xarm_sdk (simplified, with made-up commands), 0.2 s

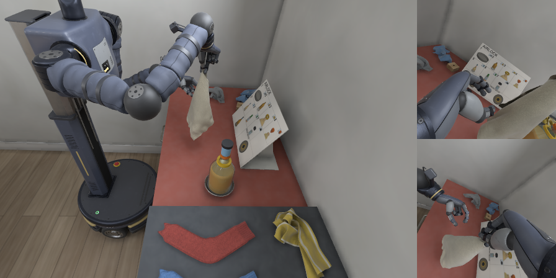R 518 -25 1173, 0 0 -100, 29 96 0, 0, tips 16 51 122, 25 52 126, 5 38 120, -10 43 56, -22 42 51. L 486 72 1005, 57 -75 -34, -79 -61 0, 29, tips 14 -25 124, 23 -69 125, 6 -69 125, -10 -40 66, -22 -39 60. Base. Camera 508 -848 1572, 5 72 -69, 100 0 8
right.set_servo_cartesian([518.2, -25.4, 1173.0, -179.9, 0.3, 162.9])
right.set_gripper_position(0)
right.move_thumb(16.2, 50.8, 122.4)
right.move_index(25.2, 51.9, 126.2)
right.move_middle(5.0, 37.9, 120.0)
right.move_ring(-9.8, 43.0, 55.7)
right.move_little(-21.9, 41.9, 51.0)
left.set_servo_cartesian([485.8, 72.3, 1004.9, -179.9, -69.9, -52.7])
left.set_gripper_position(257)
left.move_thumb(14.5, -24.8, 124.0)
left.move_index(23.4, -68.5, 125.3)
left.move_middle(5.9, -69.2, 124.9)
left.move_ring(-9.7, -40.1, 66.3)
left.move_little(-21.5, -39.2, 59.9)
base.move(0.0, 0.0, 0.0)

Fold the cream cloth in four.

right.set_servo_cartesian([518.2, -25.2, 1173.0, -179.9, 0.3, 162.9])
right.move_thumb(21.8, 87.3, 97.4)
right.move_index(16.9, 27.9, 114.0)
right.move_middle(3.3, 26.4, 111.4)
right.move_ring(-10.1, 42.8, 55.5)
right.move_little(-21.5, 42.0, 51.1)
left.set_servo_cartesian([487.5, 70.0, 1003.9, -180.5, -70.4, -53.0])
left.set_gripper_position(259)
left.move_thumb(14.6, -24.6, 124.1)
left.move_index(23.7, -68.9, 125.0)
left.move_middle(5.8, -69.3, 124.9)
left.move_ring(-9.8, -40.1, 66.3)
left.move_little(-20.9, -39.1, 59.4)
